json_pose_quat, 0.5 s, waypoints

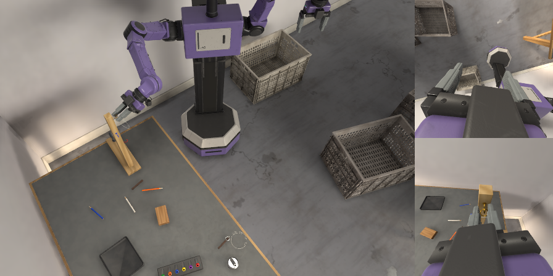R 678 -490 436, 41 -79 -45, -79 -56 26, 19. L 431 397 641, 0 0 -100, 0 -100 0, 94. Base. Camera 1523 -168 1503, -54 5 -84, 10 99 -1
{"right": {"position": [0.678, -0.490, 0.436], "rotation": [0.337, 0.784, -0.328, 0.405], "gripper": 0.019}, "left": {"position": [0.431, 0.397, 0.641], "rotation": [0.001, -1.000, 0.000, -0.001], "gripper": 0.094}, "base": [0.000, 0.000, 0.000]}

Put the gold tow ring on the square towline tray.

{"right": {"position": [0.678, -0.489, 0.445], "rotation": [0.231, 0.867, -0.353, 0.266], "gripper": 0.016}, "left": {"position": [0.432, 0.398, 0.641]}}
